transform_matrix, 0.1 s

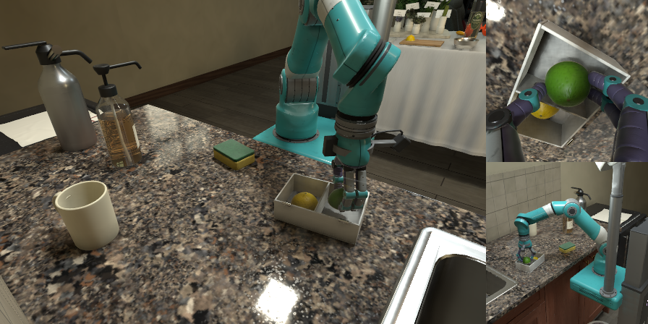R 398 295 58, 0 0 -100, 74 67 0, 39, tips 0 -27 122, 10 26 123, -10 27 123. Camera 829 437 389, -65 -56 -52, -64 77 -4
matrix: -0.674 0.739 -0.002 0.398 0.739 0.674 0.000 0.295 0.002 -0.001 -1.000 0.058; gripper: 0.039; thumb: 0.000 -0.027 0.122; index: 0.010 0.026 0.123; middle: -0.010 0.027 0.123

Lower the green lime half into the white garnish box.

matrix: -0.674 0.739 -0.001 0.397 0.739 0.674 0.001 0.293 0.002 0.000 -1.000 0.035; gripper: 0.024; thumb: 0.000 -0.018 0.120; index: 0.010 0.019 0.122; middle: -0.010 0.019 0.122
